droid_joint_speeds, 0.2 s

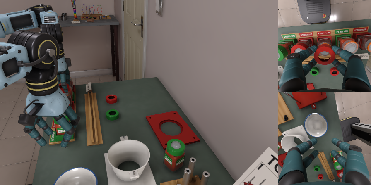R joints 121 74 -108 127 104 -94 -110, 374 -270 189, 0 1 -100, -95 31 0, 35, tips 19 -26 131, 19 25 131, -19 25 131, -19 -25 131. L joints 95 44 -93 127 -87 88 168, 353 108 126, 0 0 -100, 9 100 0, 34, tips 19 25 130, 19 -25 130, -19 -25 130, -19 25 131. Torso joints 649. Base. Camera 472 -683 538, 22 83 -51, 97 -24 2

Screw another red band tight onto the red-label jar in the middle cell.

[0.00, 0.00, 0.00, 0.00, 0.00, 0.00, 0.00, 0.68, 0.000, 0.000, 0.000, 0.000, 0.000, 0.000, 0.000, 0.000, 0.000, 0.000, 0.000, 0.000, -0.07, -0.01, -0.06, 0.01, -0.10, -0.05, 0.01, 0.83, 0.000, 0.000, 0.000, 0.000, 0.000, 0.000, 0.000, 0.000, 0.000, 0.000, 0.000, 0.000, 0.000, 0.000, 0.000, 0.00]
